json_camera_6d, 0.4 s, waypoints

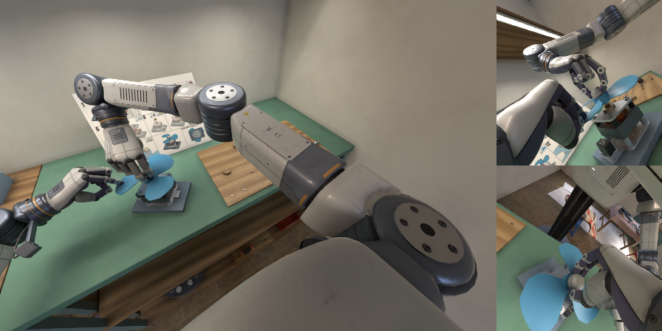R -299 15 490, 0 69 73, 46 65 -61, 26, tips 15 25 125, 24 65 126, 6 67 126, -10 41 66, -21 40 59. L -379 48 490, 56 -4 83, -39 87 31, 0, tips 21 -44 81, 18 -43 123, 6 -44 75, -10 -40 66, -22 -39 60. Base. Camera 512, 0 -69 -73
{"right": {"position": [-0.299, 0.015, 0.490], "rotation": [0.890, -0.330, 0.314, 0.456, 0.646, -0.612], "gripper": 0.026, "thumb": [0.015, 0.025, 0.125], "index": [0.024, 0.065, 0.126], "middle": [0.006, 0.067, 0.126], "ring": [-0.010, 0.041, 0.066], "little": [-0.021, 0.040, 0.059]}, "left": {"position": [-0.379, 0.048, 0.490], "rotation": [0.729, 0.494, -0.474, -0.389, 0.869, 0.306], "gripper": 0.000, "thumb": [0.021, -0.044, 0.081], "index": [0.018, -0.043, 0.123], "middle": [0.006, -0.044, 0.075], "ring": [-0.010, -0.040, 0.066], "little": [-0.022, -0.039, 0.060]}, "base": [0.000, 0.000, 0.000]}

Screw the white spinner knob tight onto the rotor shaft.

{"right": {"position": [-0.299, 0.017, 0.492], "rotation": [0.960, 0.200, -0.194, -0.279, 0.699, -0.659], "gripper": 0.007, "thumb": [0.017, 0.046, 0.118], "index": [0.022, 0.054, 0.122], "middle": [0.006, 0.056, 0.122], "ring": [-0.010, 0.041, 0.063], "little": [-0.021, 0.040, 0.057]}, "left": {"position": [-0.379, 0.048, 0.491], "rotation": [0.729, 0.494, -0.474, -0.389, 0.869, 0.306], "gripper": 0.000, "thumb": [0.021, -0.044, 0.081], "index": [0.017, -0.040, 0.121], "middle": [0.006, -0.044, 0.075], "ring": [-0.010, -0.040, 0.067], "little": [-0.022, -0.039, 0.060]}, "base": [0.000, 0.000, 0.000]}
